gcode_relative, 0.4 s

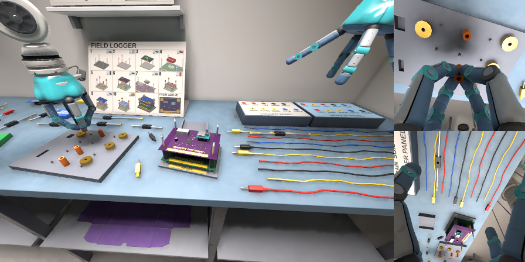R 469 -302 205, -1 13 -99, -81 58 9, 116, tips 0 -65 123, 95 0 110, 0 65 123, -96 0 108. L 463 309 84, 0 1 -100, 78 -62 0, 6, tips 0 10 123, 11 0 123, 0 -10 123, -9 0 123. Base. Head 0 34. Camera 165 0 267, 82 0 -57, 0 -100 0

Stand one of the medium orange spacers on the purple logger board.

T1 G91 G1 X0.0 Y0.0 Z0.0 A0.0 B0.0 C0.0 S115.9
T2 G91 G1 X2.7 Y-51.5 Z50.0 A0.0 B-0.1 C5.0 S0.0
